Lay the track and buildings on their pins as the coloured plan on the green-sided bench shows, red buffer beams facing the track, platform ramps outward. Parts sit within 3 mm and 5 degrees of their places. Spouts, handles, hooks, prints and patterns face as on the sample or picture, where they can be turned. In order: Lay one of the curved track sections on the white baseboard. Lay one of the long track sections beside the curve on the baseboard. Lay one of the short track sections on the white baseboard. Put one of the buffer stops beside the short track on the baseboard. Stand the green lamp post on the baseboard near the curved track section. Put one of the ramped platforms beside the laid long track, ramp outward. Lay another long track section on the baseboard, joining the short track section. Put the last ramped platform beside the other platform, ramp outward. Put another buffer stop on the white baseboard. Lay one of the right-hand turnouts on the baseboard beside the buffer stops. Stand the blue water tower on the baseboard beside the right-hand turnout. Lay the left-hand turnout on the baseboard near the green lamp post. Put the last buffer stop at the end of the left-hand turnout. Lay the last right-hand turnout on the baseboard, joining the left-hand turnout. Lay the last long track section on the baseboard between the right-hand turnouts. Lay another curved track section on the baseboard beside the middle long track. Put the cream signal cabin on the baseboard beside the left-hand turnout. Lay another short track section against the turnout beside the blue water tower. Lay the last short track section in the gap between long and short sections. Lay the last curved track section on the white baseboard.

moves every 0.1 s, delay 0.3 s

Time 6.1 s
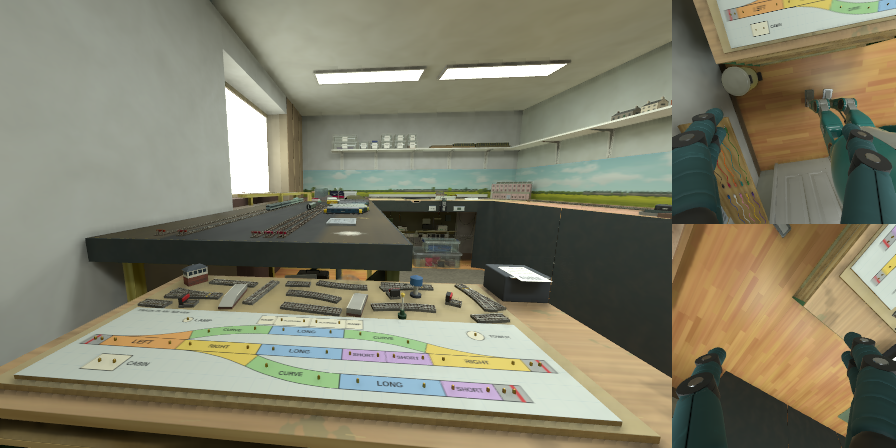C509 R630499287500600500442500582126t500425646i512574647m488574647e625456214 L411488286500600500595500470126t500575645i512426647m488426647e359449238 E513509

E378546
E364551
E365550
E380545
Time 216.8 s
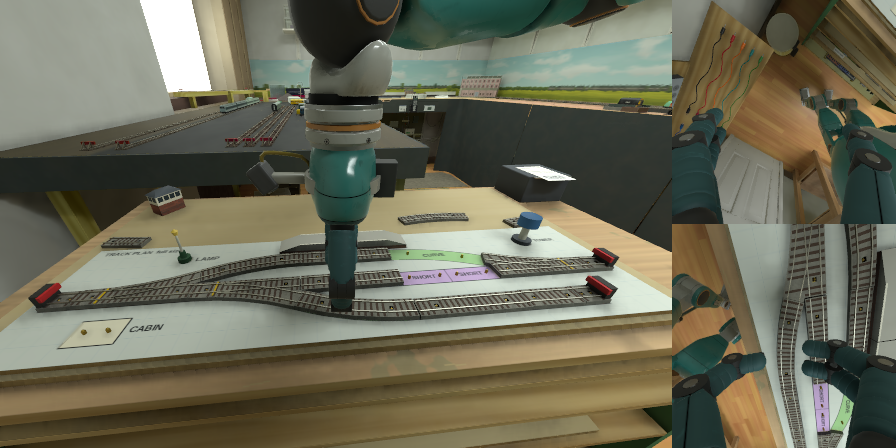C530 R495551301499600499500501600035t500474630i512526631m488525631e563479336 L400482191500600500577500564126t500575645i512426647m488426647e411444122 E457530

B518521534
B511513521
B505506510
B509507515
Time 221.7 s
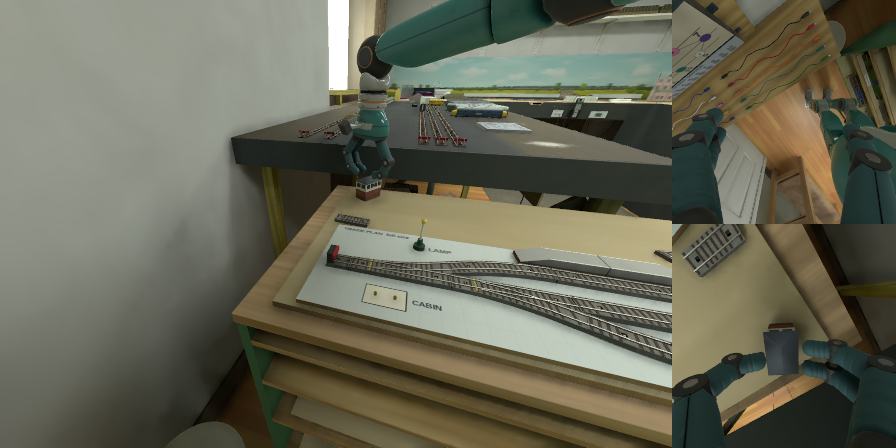C530 R518547391498600502437498578035t500474630i512526631m488525631e567474335 L403478193500600500579500562126t500575645i512426647m488426647e413439122 E457530

R498500499
hold
hold
R500504500
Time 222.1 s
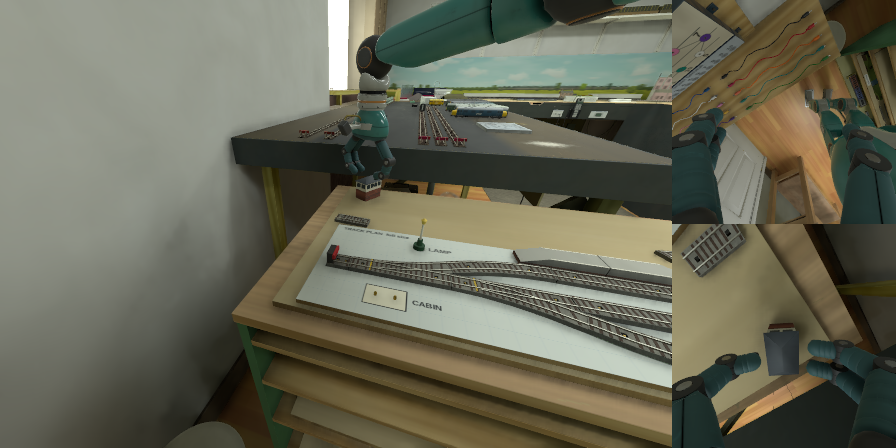C530 R518547391499600502437498578045t500468630i512531631m488530631e568474335 L403478193500600500579500562126t500575645i512426647m488426647e413439122 E457530

R500508499
R500514499
R500518500
R500518500
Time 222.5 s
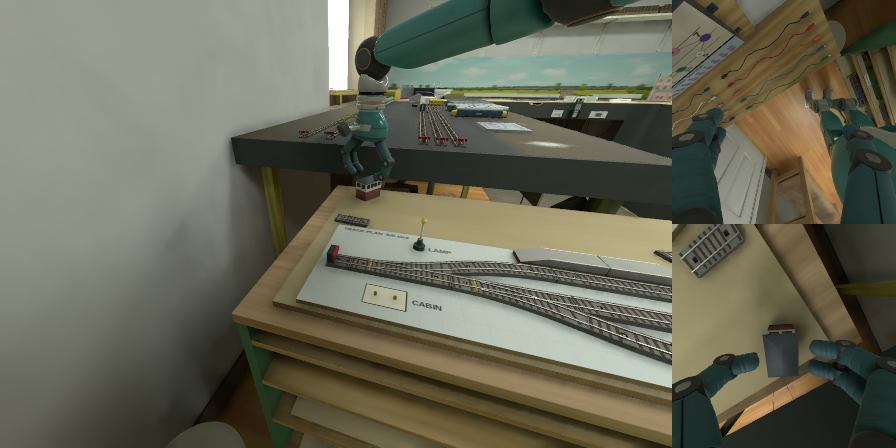C530 R518548391499600502437497578049t500467630i512533631m488532631e567474335 L403478193500600500579500562126t500575645i512426647m488426647e413439122 E457530

R500515500
R500509500
hold
hold
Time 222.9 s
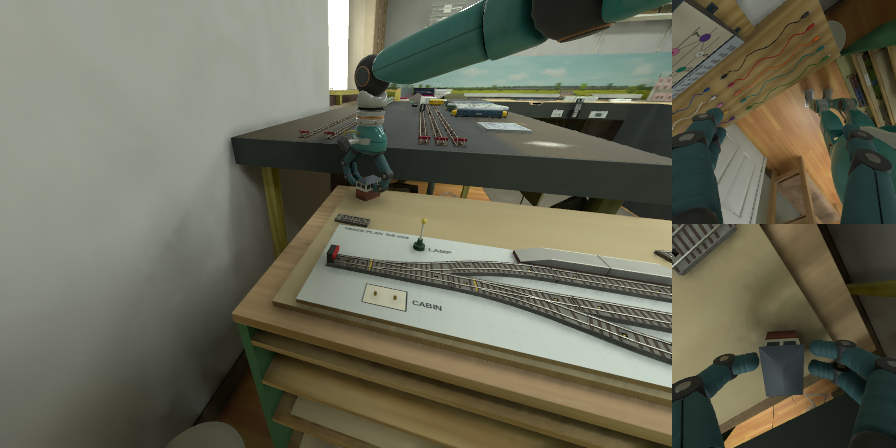C530 R518555391499600502437498578049t500467630i512533631m488532631e566478334 L403478193500600500579500561126t500575645i512426647m488426647e413439122 E457530

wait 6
Rt500504500i500495500m500495500
hold
Rt500504500
Rt500506500i500494500m500495500
Rt500506500i500494500m500495500
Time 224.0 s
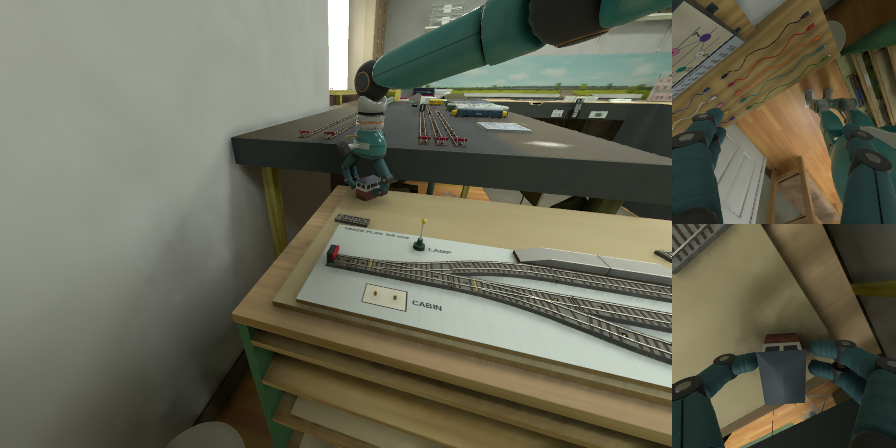C530 R518556391499600503437497578049t500467630i512533631m488532631e566479334 L403478193500600500579500562126t500575645i512426647m488426647e413439122 E457530

Rm500495500
Ri500494500m500495500
Rt500497500i500499500m500494500
Rt500501498i500497498m500497498
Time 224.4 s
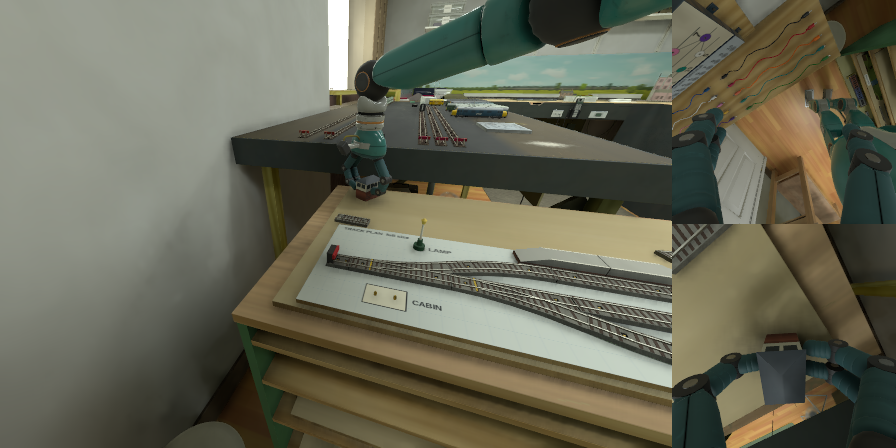C530 R518556391499600503437497578035t500474630i512525631m488525631e566479334 L403478193500600500579500562126t500575645i512426647m488426647e413439122 E457530

Rt500505497i500495497m500496497
Rt500510495i500492496m500495496
Rt500509496i500493497
R500495500t500510496i500492497m500492497
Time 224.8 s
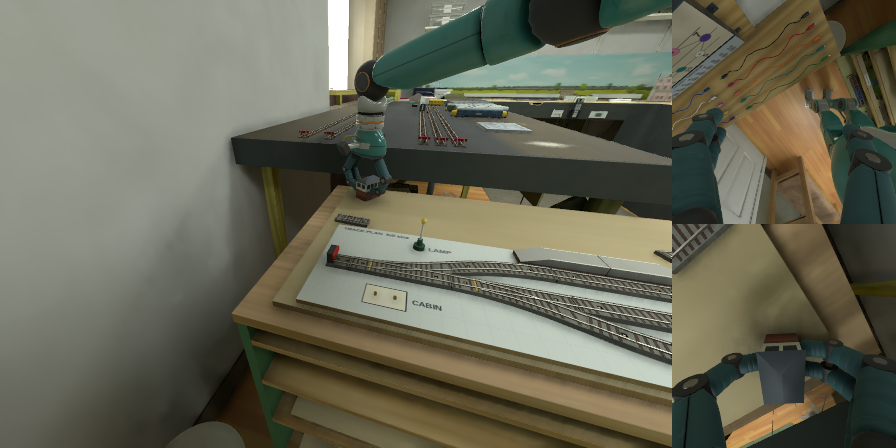C530 R518556391499600503437497578032t500473630i512522631m488521631e566479334 L403478193500600500579500562126t500575645i512426647m488426647e413439122 E457530

R500489500m500492498
R500478498500501500500e507485500
R500468492500503500500e512478500
R501461483500506500500
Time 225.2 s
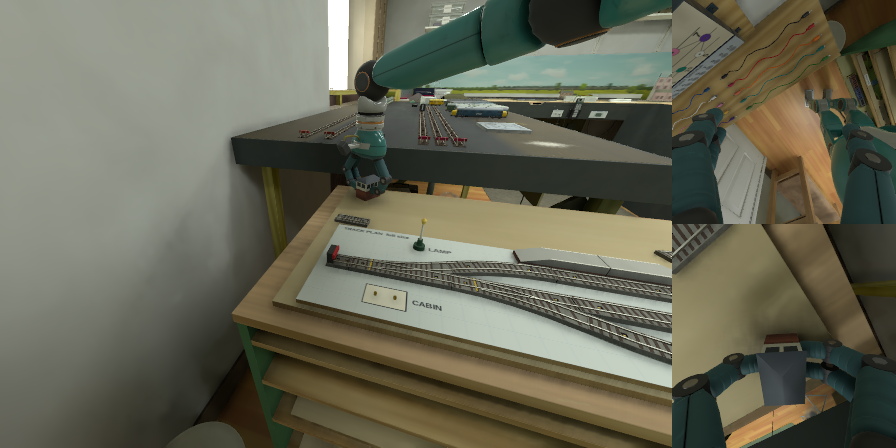C530 R518556391499600502437498578029t500475628i512521630m488521630e566479334 L403478193500600500579500561126t500575645i512426647m488426647e413439122 E457530

R502462471500510501500
R504472460500515501500
R504483451499518500500
R504493446499520500500
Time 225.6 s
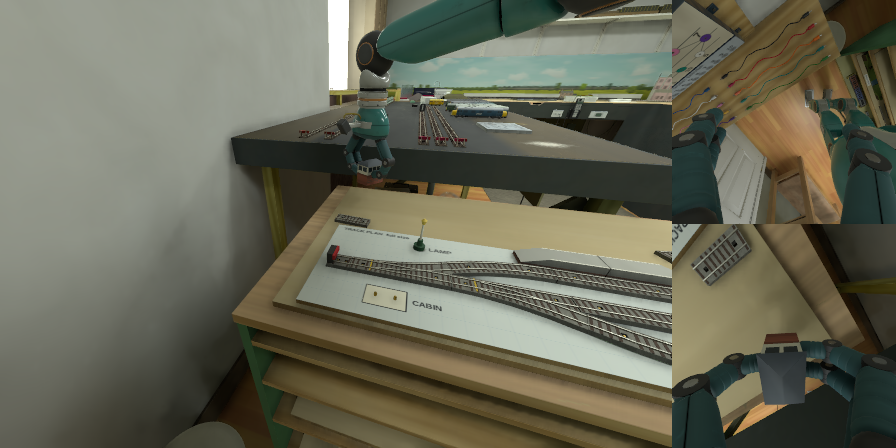C530 R518543387499600503441497581029t500475629i512521630m488521631e571471334 L403478193500600500579500562126t500575645i512426647m488426647e413439122 E457530

R504498445499521500500
R505500445499521501500
R505500445499520501500
R504499445500520501500
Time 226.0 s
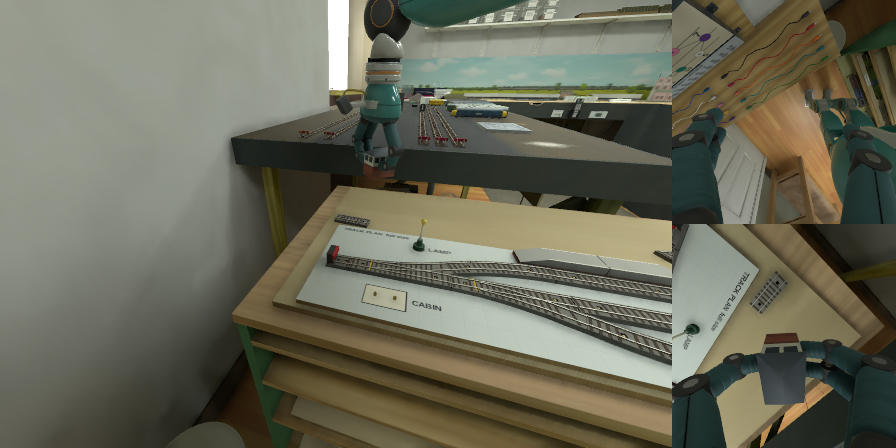C530 R520535367500600503463497593029t500475629i512521630m488521631e585462330 L403479193500600500579500562126t500575645i512426647m488426647e413439122 E457530

R504500444499521500500
R504501445499521500500e507492495
R504503447499520500500e505493497
R504509453500518500500
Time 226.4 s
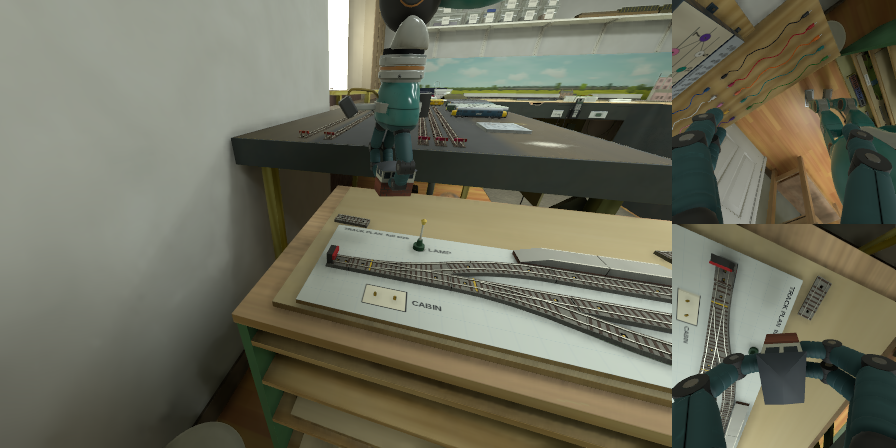C530 R522535346500600503488497599029t500475629i512521630m488521631e593458326 L403479193500600500579500561126t500575645i512426647m488426647e413439122 E457530

R503521463499514500500
R502525475499509500500
R501522488499505500500
R500514496
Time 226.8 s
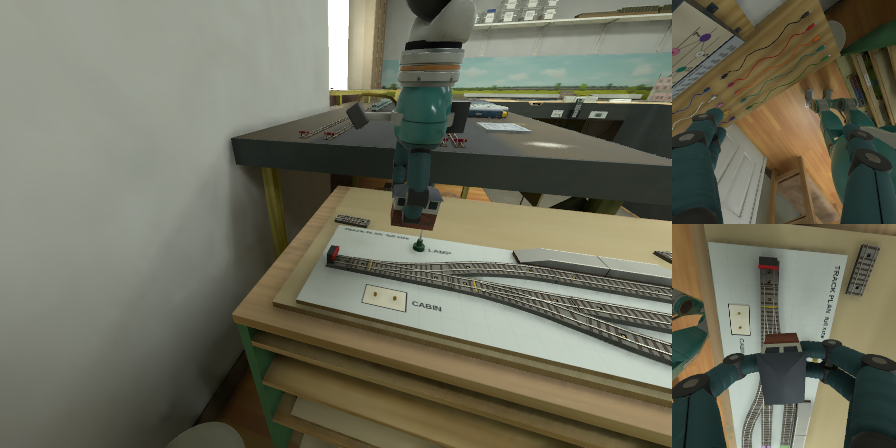C530 R524536323500600503518497598029t500475629i512521630m488521631e595456325 L403479193500600500579500562126t500575645i512426647m488426647e413439122 E457530

R500506499
hold
R500500500
Ri500492498m500492496
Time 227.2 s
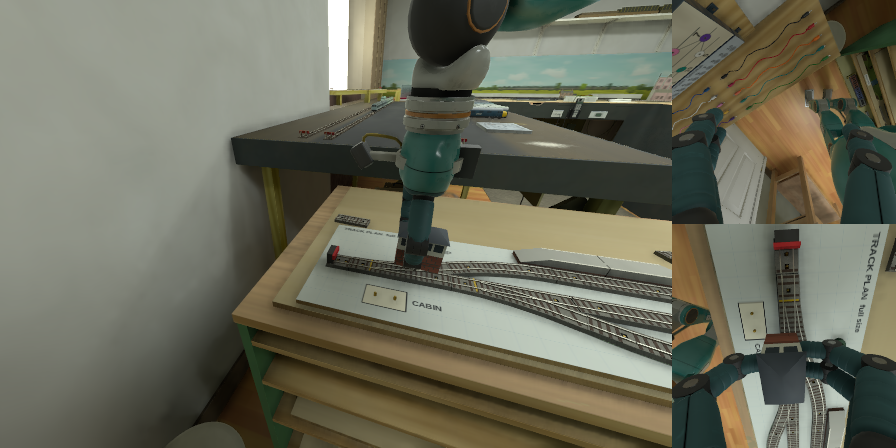C530 R525546314501600502530498595029t500475629i512521630m488521631e593461326 L403479193500600500579500561126t500575645i512426647m488426647e413439122 E457530

R498500499
R495500496
R489502492500500499500
R482504489500499498500
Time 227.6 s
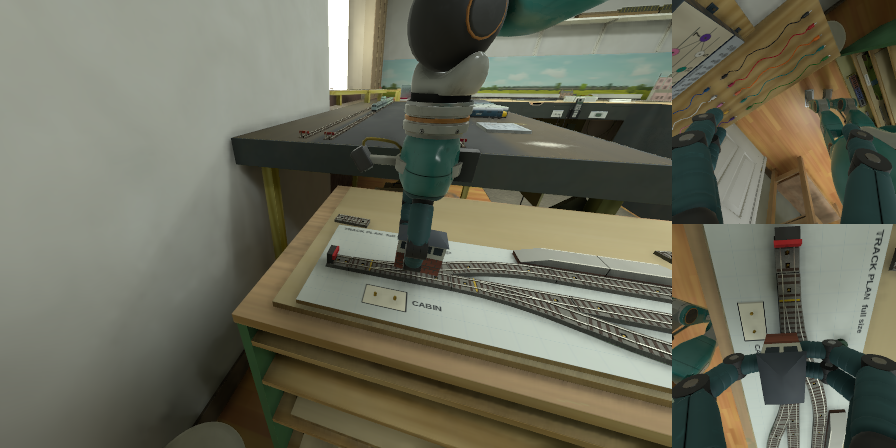C530 R525547314501600502530498595028t500475629i512521630m488521631e593462326 L403479193500600500579500562126t500575645i512426647m488426647e413439122 E457530

R478505488499499498500
R480506488
R486508491499500499500
R494509496
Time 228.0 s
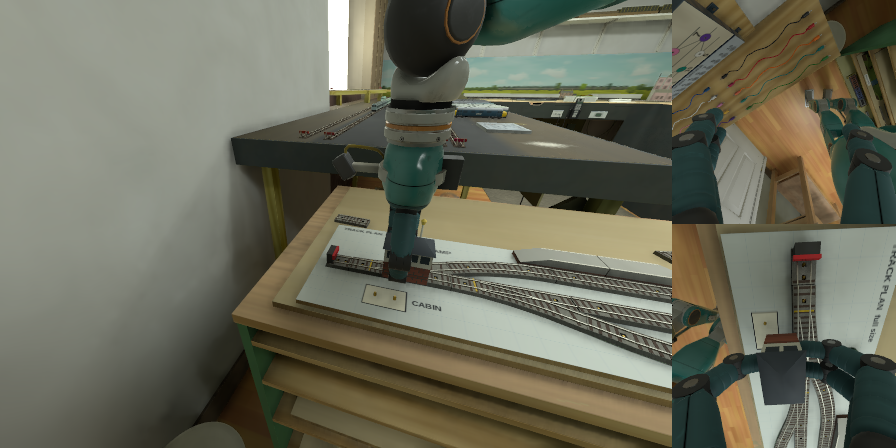C530 R519548310503600502529498596028t500475629i512521631m488521630e587466329 L403479193500600500579500562126t500575645i512426647m488426647e413439122 E457530

R498509499
R499508499
R500507500
R501506500
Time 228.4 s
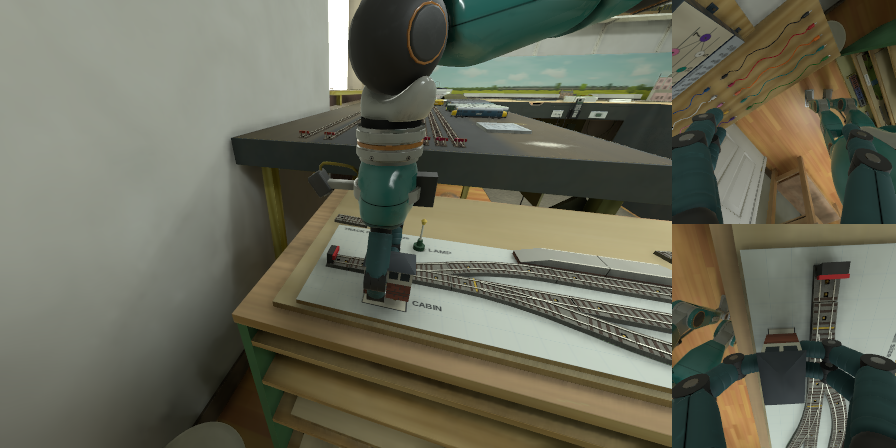C530 R514551307504600501529498596028t500475629i512521631m488521630e580472332 L403479193500600500579500561126t500575645i512426647m488426647e413439122 E457530

R501505500
R500504500
hold
R500501500
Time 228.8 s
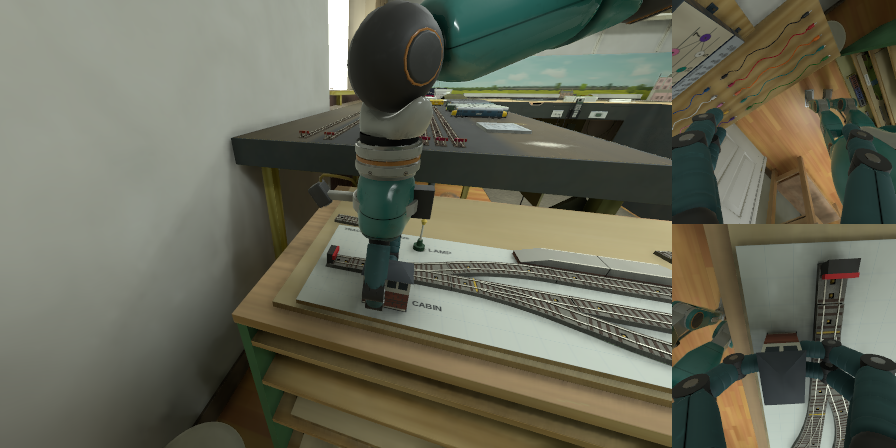C530 R514554307504600500529498596028t500475629i512521631m488521630e579474332 L403479193500600500579500561126t500575645i512426647m488426647e413439122 E457530

hold
R500501500
hold
Rt500505499i500496499m500496499
Rt500500501i500499500m500499500
Rt500498500i500501500m500501500
Rt500497500i500503500m500503500
Rt500496500i500504500m500504500
Rt500493500i500510500m500510500
Rt500493501
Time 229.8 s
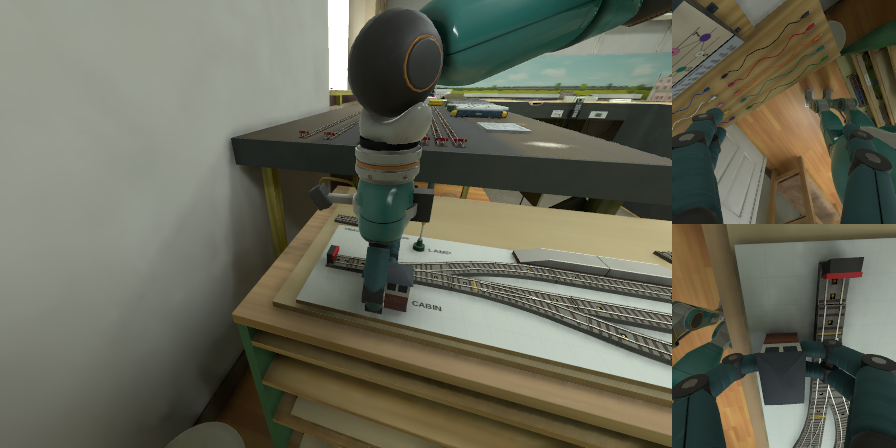C530 R514555307504600501529498596031t500474629i512522631m488521631e579475332 L403479193500600500579500562126t500575645i512426647m488426647e413439122 E457530

Rt500496501
hold
hold
R500497500
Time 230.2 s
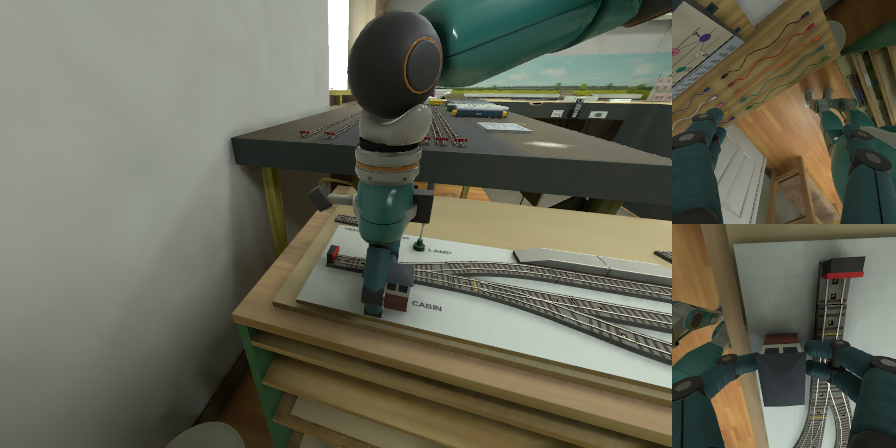C530 R514555307504600501529498596045t500468629i512529631m488529631e579475332 L403479193500600500579500561126t500575645i512426647m488426647e413439122 E457530

R500490500
R500481500m500500501
R500474500i500500501
R499476505
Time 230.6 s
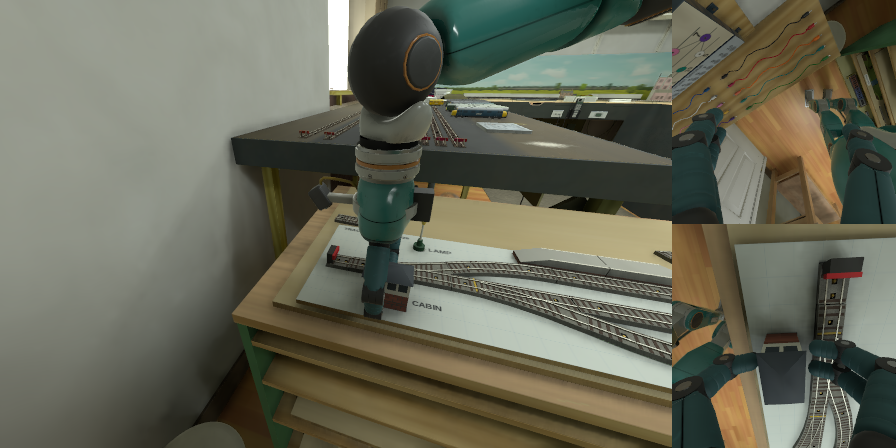C530 R514554307504600500529498596049t500466630i512532631m488532631e579475332 L403479193500600500579500562126t500575645i512426647m488426647e413439122 E457530

R498485511
R495493523500501500500
R493498534501502500500e501493500
R492500544501502501500
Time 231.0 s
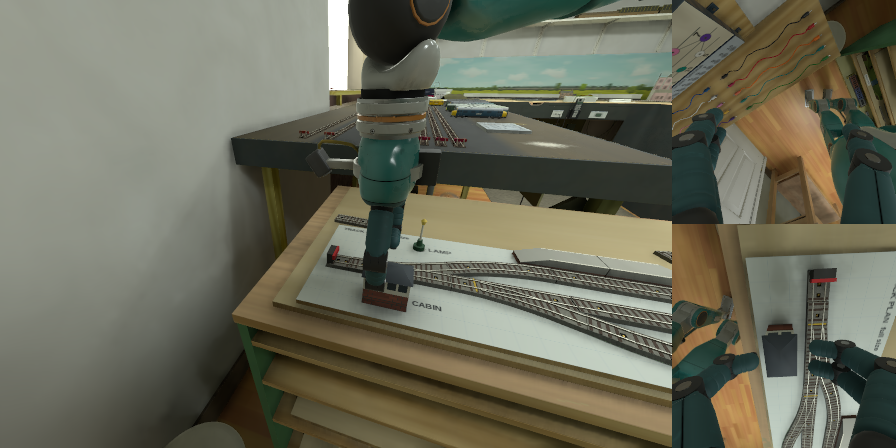C530 R514545309504600501529498596049t500466630i512532631m488532632e580469332 L403479193500600500579500562126t500575645i512426647m488426647e413439122 E457530

R491500551501503501500
R491500553
R490501553501502501500
R490501552501503501500
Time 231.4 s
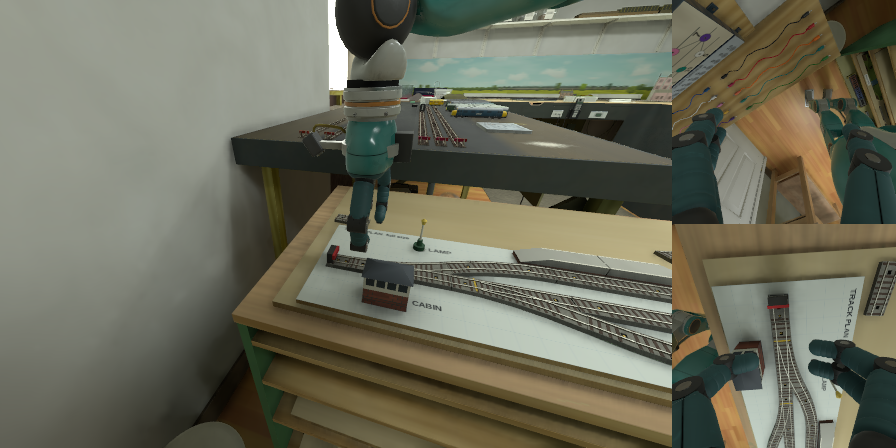C530 R511544324503600501531498595049t500466630i512532632m488532632e581466332 L403479193500600500579500561126t500575645i512426647m488426647e413439122 E457530

R491500551501503501500
R492504545501502500500
R493512536501502500500
R495517524
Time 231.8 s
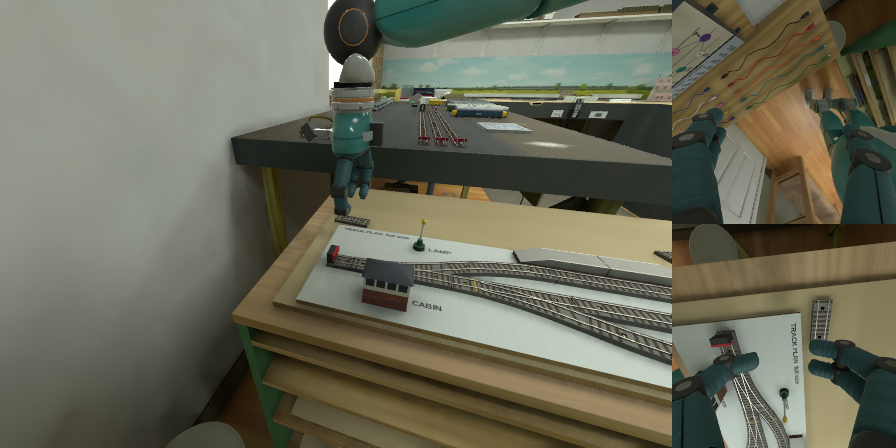C530 R506544347502600501535498594049t500466630i512532632m488532632e578468333 L403479193500600500579500561126t500575645i512426647m488426647e413439122 E457530

R498517513e493506501
R500513505
hold
R500501500
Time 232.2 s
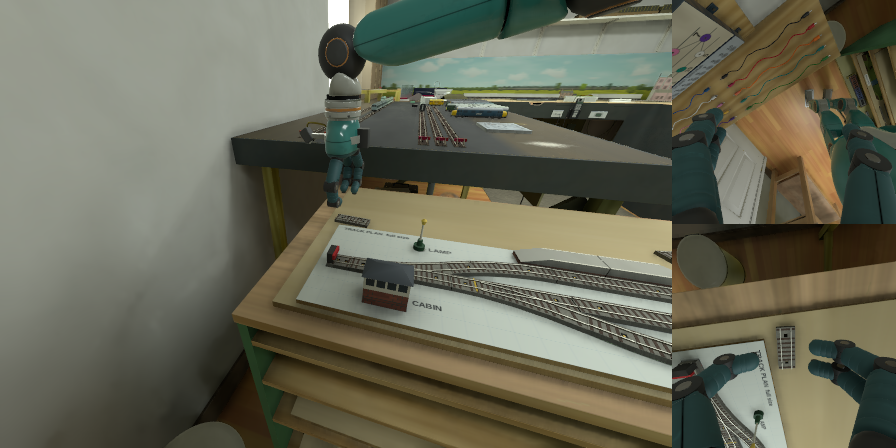C530 R504549361502600501537498593049t500466630i512532632m488532632e571472334 L403479193500600500579500562126t500575645i512426647m488426647e413439122 E457530

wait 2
R499501500t500505499i500496499m500496499
R499503501501501501500
R499506501i500496499m500496499
R499509501i500499500m500499500
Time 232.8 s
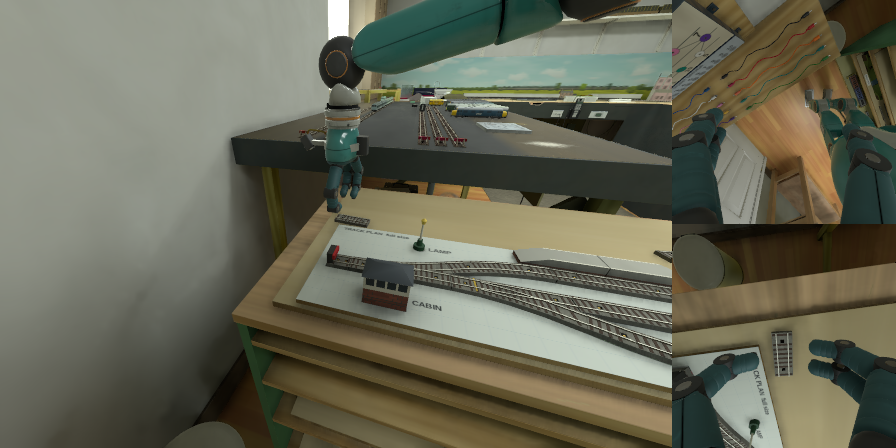C530 R504551362502600502537497593049t500466630i512532632m488532632e570473334 L403478193500600500579500562126t500575645i512426647m488426647e413439122 E457530

R499511500t500504499i500498499m500498499
R500513500t500502500i500497500m500497500
R500512500t500503499i500497499m500497499
R500510500t500505498i500494498m500495498
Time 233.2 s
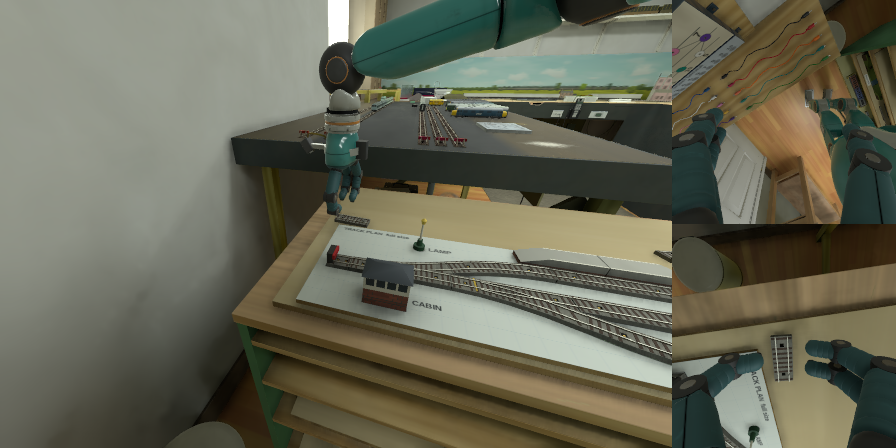C530 R503554362501600503538497592040t500471629i512528631m488528631e570474334 L403478193500600500579500562126t500575645i512426647m488426647e413439122 E457530

R500508500t500500501i500499500m500499500
R500506500t500501500i500498500m500498500
R500503500t500498501i500502501m500501501
Ri500501501m500501501
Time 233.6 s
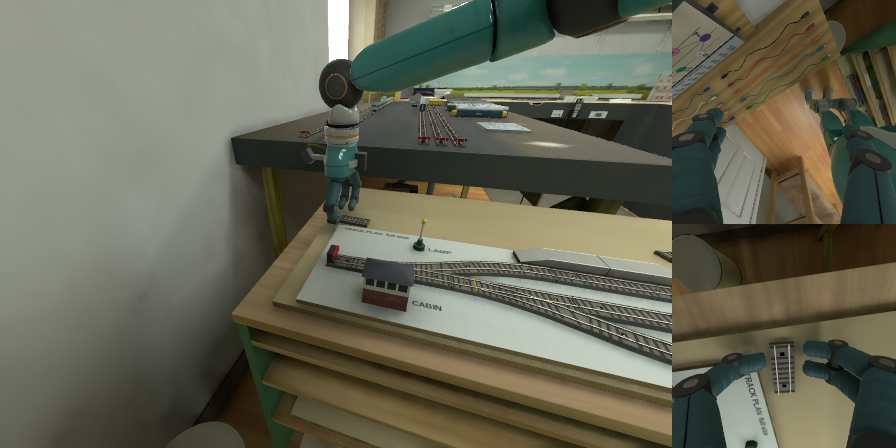C530 R503558362501600503538497592035t500474629i512526630m488526630e569477334 L403478193500600500579500561126t500575645i512426647m488426647e413439122 E457530

Rt500498501
Rt500498501
hold
hold
Rt500505500i500495500m500495500
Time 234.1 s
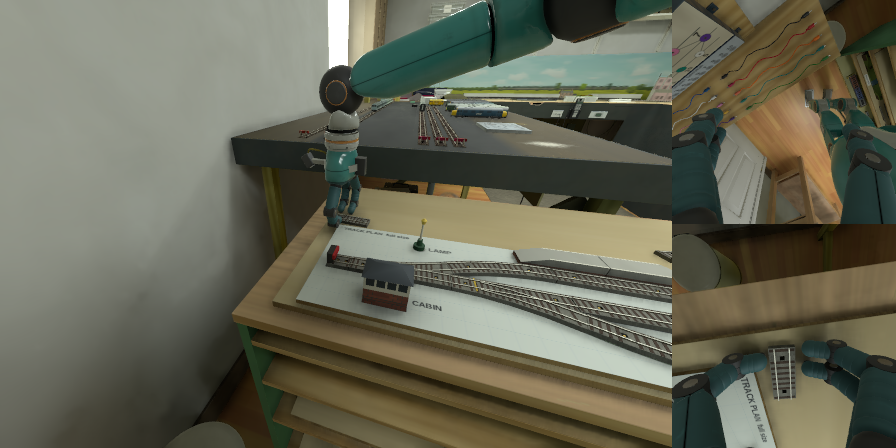C530 R503560362501600503538497592034t500474629i512525631m488525630e569478334 L403478193500600500579500562126t500575645i512426647m488426647e413439122 E457530

hold
Rt500505500i500495500m500495500
Rt500503500i500495500m500495500
Ri500495500m500495500
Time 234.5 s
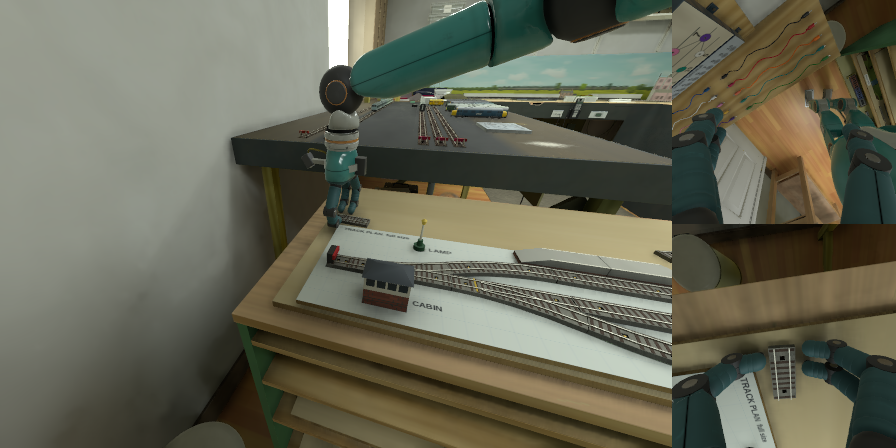C530 R503560362501600503538497592035t500474629i512525631m488525631e569478334 L403478193500600500579500562126t500575645i512426647m488426647e413439122 E457530

Rt500502500i500495500m500495500
Rt500498500i500499500m500499500
Rt500502498i500498498m500498498
R500498500m500499499
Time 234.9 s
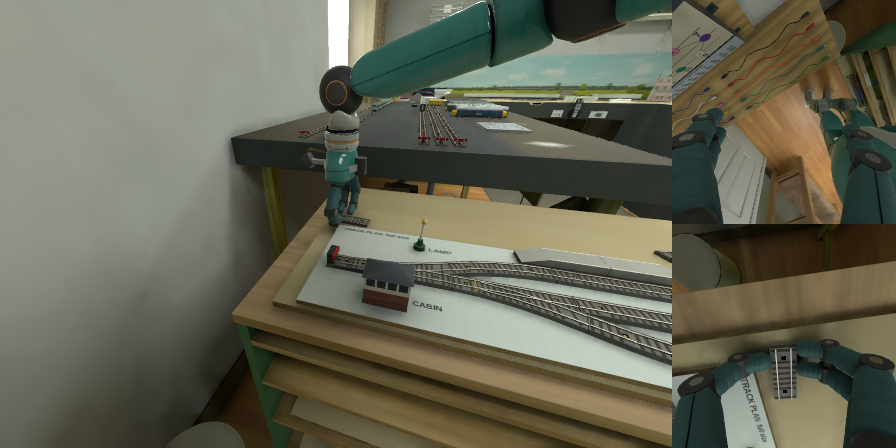C530 R503560362501600503538497592023t500479629i512519631m488519631e569478334 L403478193500600500579500561126t500575645i512426647m488426647e413439122 E457530

R500492500t500504498i500497499m500497499
R502482499500499500500
R505473496500497500500t500504499m500496499
R510471493500494500500t500505499i500496499
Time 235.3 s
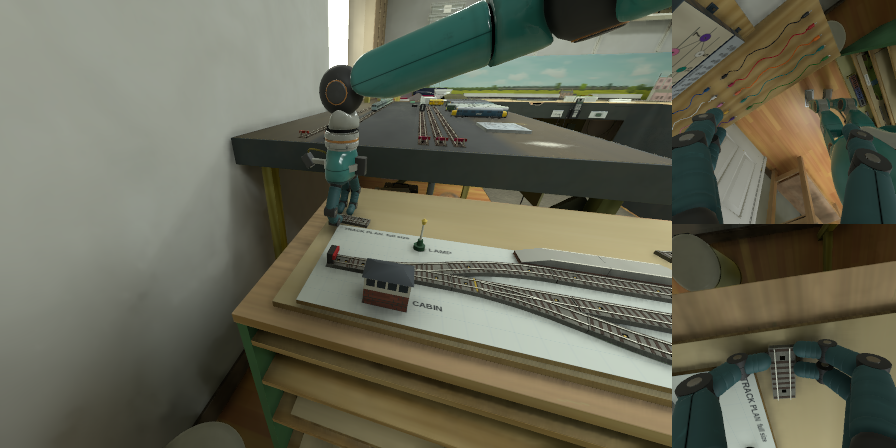C530 R503560362501600503538497592021t500479629i512517630m488517630e569478334 L403478193500600500579500562126t500575645i512426647m488426647e413439122 E457530

R514477490499491500500t500506498m500495498
R515485489499490500500i500495498m500494497
R511494491500492500500t500507497i500494498
R506499495500496500500
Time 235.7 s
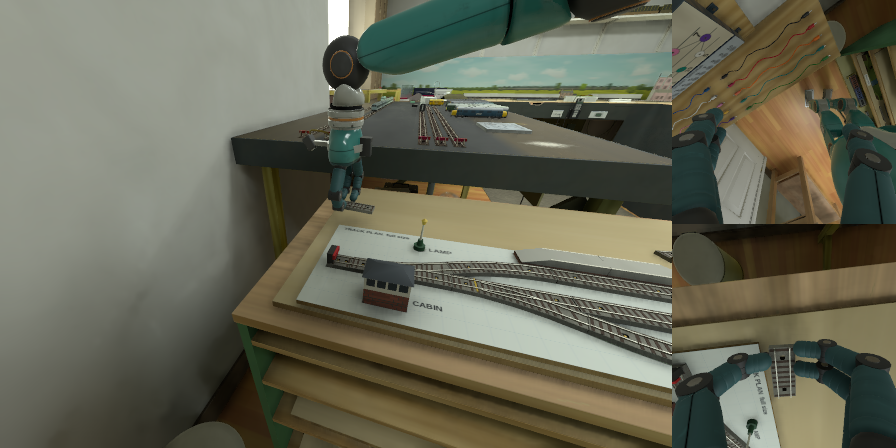C530 R505550360501600503534497594021t500479629i512517631m488517631e573472334 L403478193500600500579500561126t500575645i512426647m488426647e413439122 E457530

Rt500508496m500493497
R501500500t500509495i500493497m500492496
hold
Rt500510495i500492497
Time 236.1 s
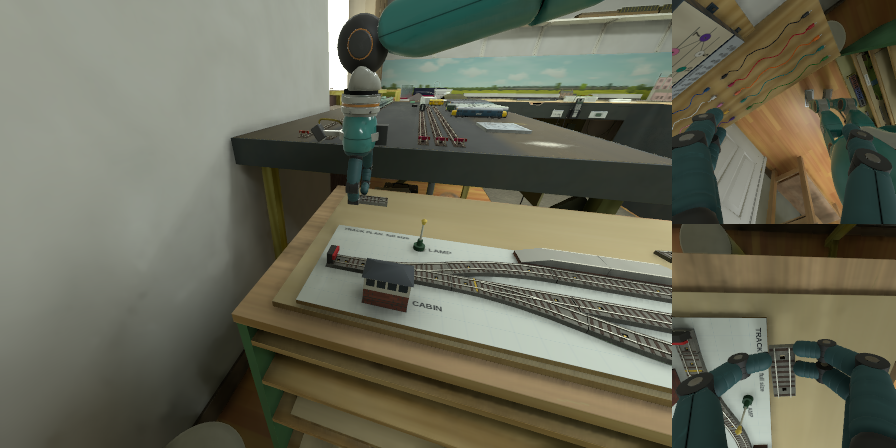C530 R510546357500600503523497597021t500479630i512517631m488517631e579469332 L403478193500600500579500562126t500575645i512426647m488426647e413439122 E457530

B499499497
B498498489
B497497478
B496495465
B494493454
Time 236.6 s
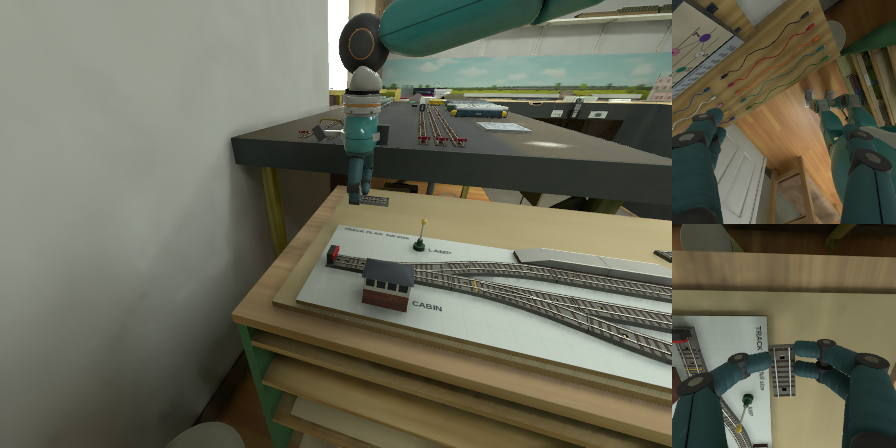C530 R511546357500600503523497597020t500479630i512517631m488517631e580469332 L403478193500600500579500561126t500575645i512426647m488426647e413439123 E457530

B492491445
B491490437
B490490430
B489489426
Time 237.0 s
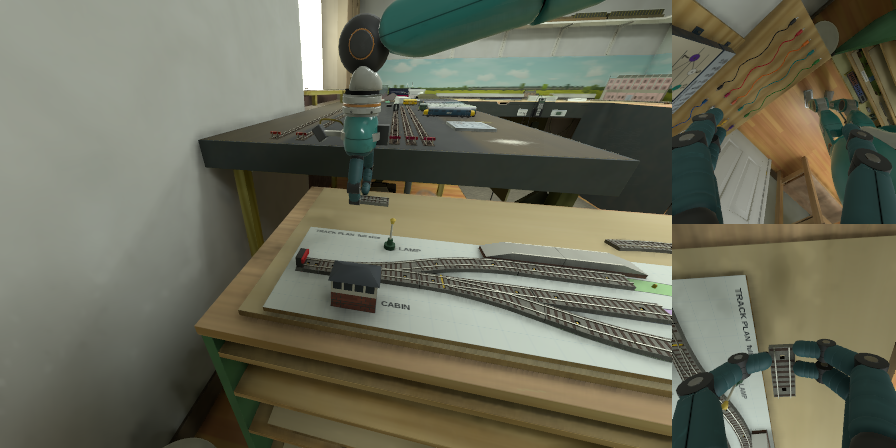C530 R511547354500600503524497597020t500479630i512517631m488517631e580469329 L402479192500600500580500560126t500575645i512426647m488426647e411440121 E457530

B488489423
B488489422
B489489423
B490489426
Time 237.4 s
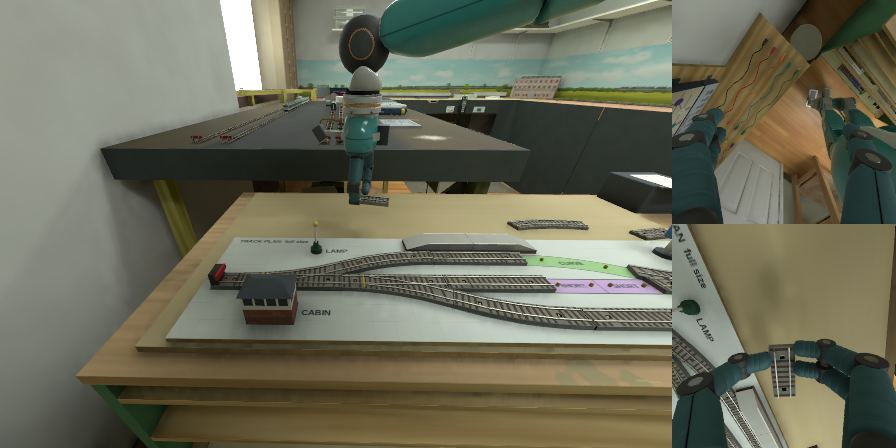C529 R511545357500600503524497597020t500479630i512517631m488517631e584467330 L403477194500600499579500561126t500575645i512426647m488426647e411438126 E457530

Rt500511494i500492496m500491496 B491490431
B491491438
B492492447
B494493457
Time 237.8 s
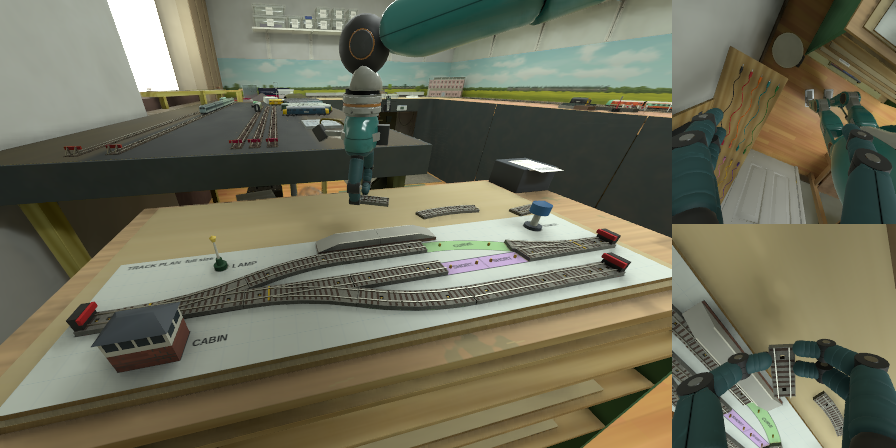C529 R510547356500600503524497597020t500479630i512517631m488517631e579470331 L401479194500600499580500561126t500575645i512426647m488426647e410440123 E457530

B496495467
B497497479
B499498491
hold
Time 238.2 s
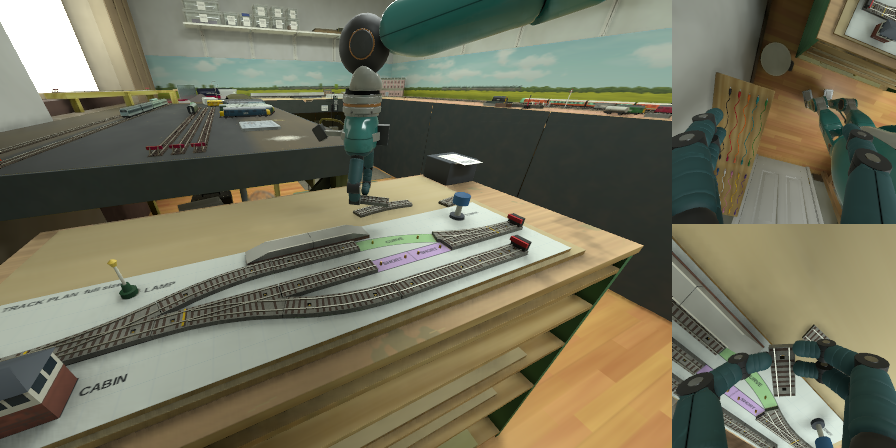C530 R512549357500600503524497597020t500479630i512517631m488516631e581472333 L404481195500600499579500561126t500575645i512426647m488426647e413442124 E457530

hold
hold
hold
hold
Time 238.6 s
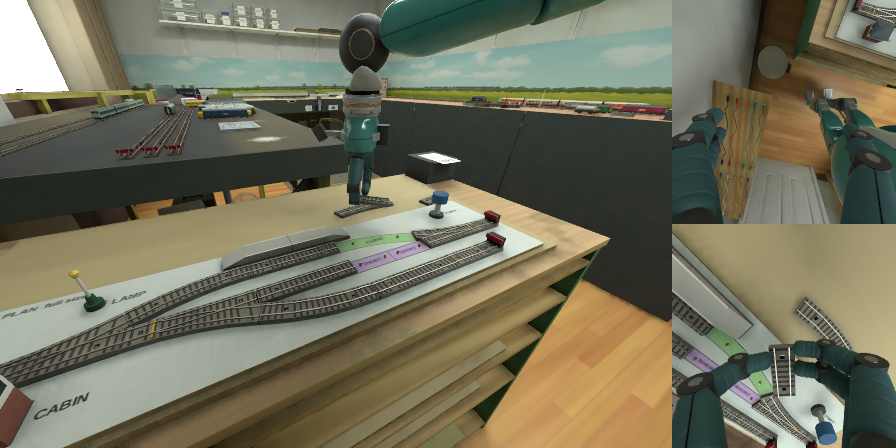C530 R510546356500600503522497597020t500479630i512517631m488516631e579469332 L404479191500600500578500562126t500575645i512426647m488426647e415439121 E457530

R504500497500498500500
R509500494500494500500
R517500488500489500500
R523500482500484500500
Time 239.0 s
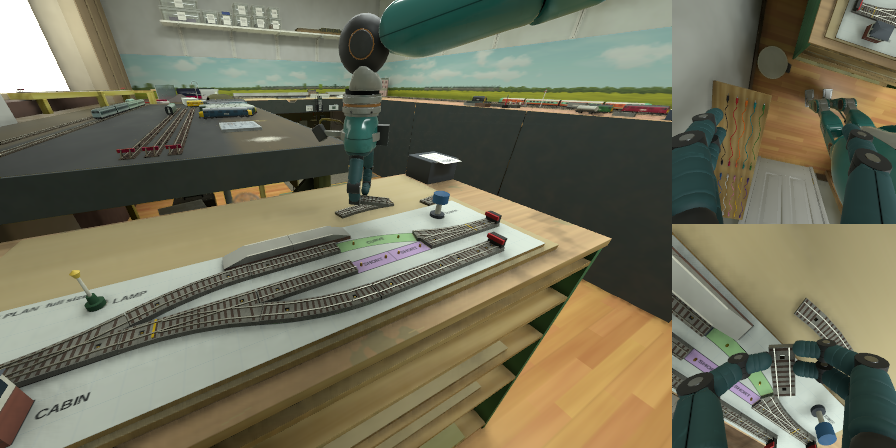C529 R511548357500600503523497597020t500479630i512517631m488516631e580471333 L405480194500600500579500562126t500575645i512426647m488426647e414441123 E457530

R532499476499480500500
R537499472499476500500
R538500472500475500500
R536501473500477499500
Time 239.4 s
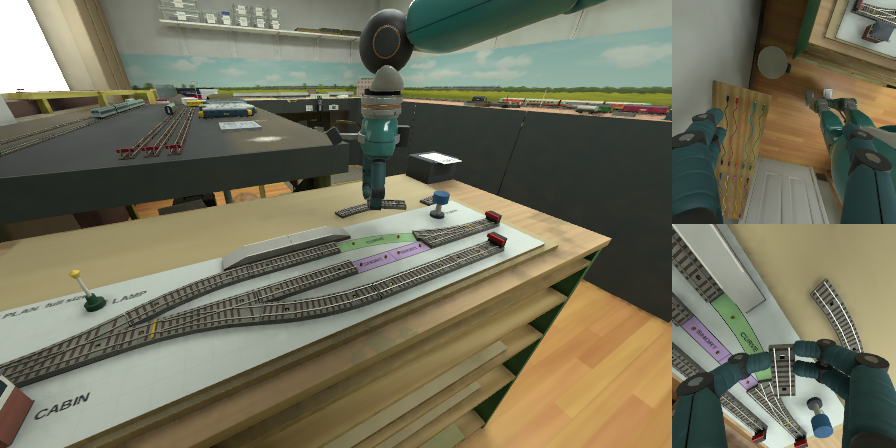C529 R520548351500600503504497600020t500479630i512517631m488516631e587468330 L405480194500600500579500562126t500575645i512426647m488426647e415441123 E457530

R530503478499481499500
R523506484499485499500
R514509490499491500500
R506510495499496500500
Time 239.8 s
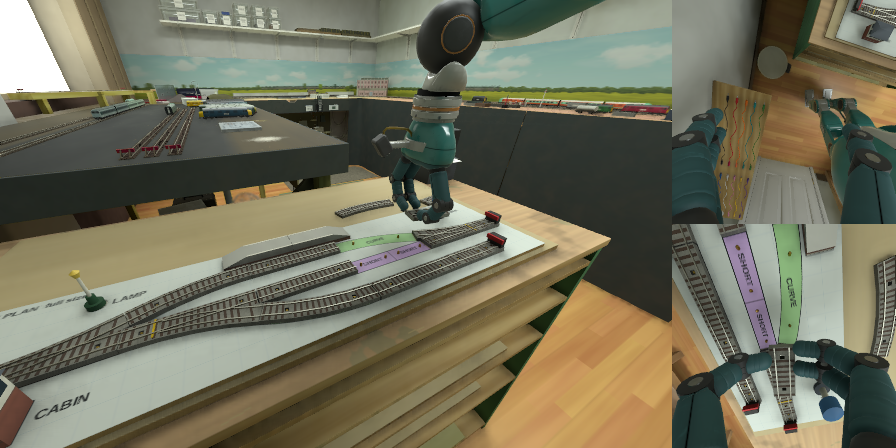C530 R534547338499600503469497595020t500479630i512517631m488516631e600457322 L404479191500600500578500562126t500575645i512426647m488426647e415439120 E457530

R502506499
R500502500
hold
R500500500
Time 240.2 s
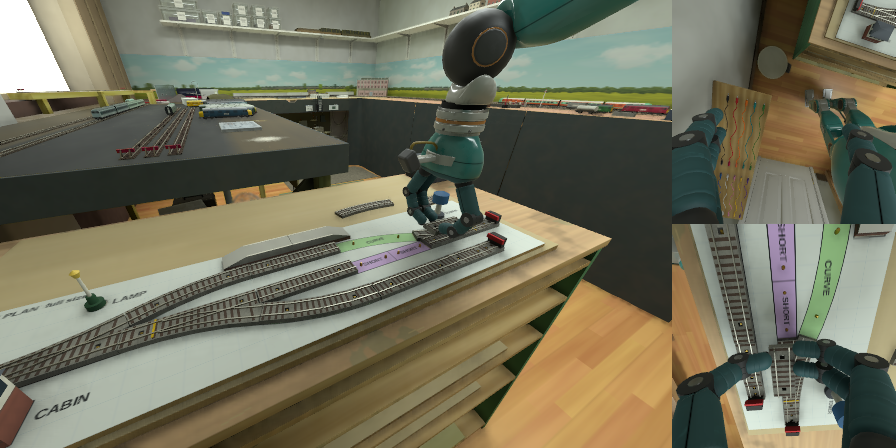C530 R539550334499600502458498591020t500479630i512517631m488516631e604455318 L404479191500600500578500562126t500575645i512426647m488426647e415439120 E457530

hold
hold
hold
R499500501
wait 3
R495500498
